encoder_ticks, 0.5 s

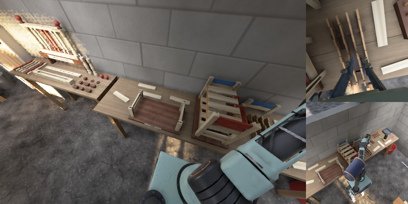R joints 38 61 -19 61 19 62 -60, 467 -475 88, 0 1 -100, 5 -100 -1, 24. Torso joints 404. Base. Camera -10 160 713, 57 21 -80, 35 -94 0
2481,2739,1829,2738,2268,2753,1365,24,404,0,0,2048

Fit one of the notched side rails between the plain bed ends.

2484,2758,1832,2737,2274,2726,1374,24,404,0,0,2048
